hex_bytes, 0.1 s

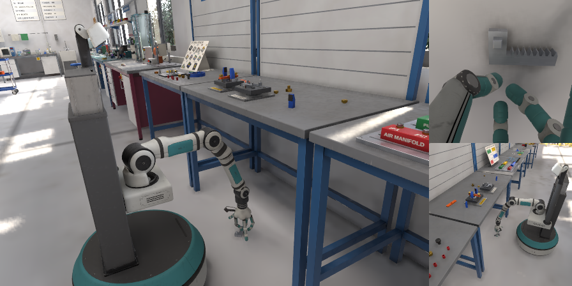R 106 1091 1429, 2 100 0, 93 -2 36, 20, tips 0 -10 147, 113 -37 129, 8 12 147, -17 24 147, -113 -37 129. Base. Camera 1150, -2 35 93, 100 6 0

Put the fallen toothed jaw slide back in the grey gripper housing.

80380A7FF80380987FD2C8007B680F80080080081181D7FE7ED826803800800800800800800
